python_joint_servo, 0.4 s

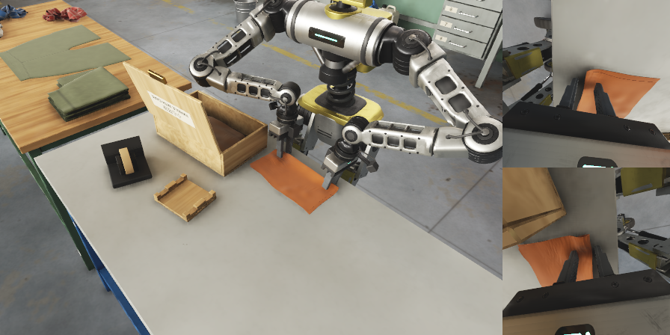R joints 61 23 -105 130 48 -88 28, 219 -38 15, 8 5 -100, -99 11 -7, 31. L joints 59 61 -101 138 -131 67 -13, 246 161 18, 5 -18 -98, 99 -11 7, 31. Torso joints 429. Base. Camera 1009 524 780, -56 -51 -66, -67 74 0
right.servo_j([1.069, 0.403, -1.838, 2.278, 0.834, -1.529, 0.493])
right.gripper.move(0.031)
left.servo_j([1.036, 1.068, -1.762, 2.413, -2.280, 1.162, -0.232])
left.gripper.move(0.031)
torso.move(0.429)
base.move(0.000, 0.000, 0.000)

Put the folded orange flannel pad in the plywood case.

right.servo_j([1.066, 0.403, -1.841, 2.273, 0.829, -1.526, 0.491])
left.servo_j([1.032, 1.064, -1.763, 2.409, -2.286, 1.161, -0.230])
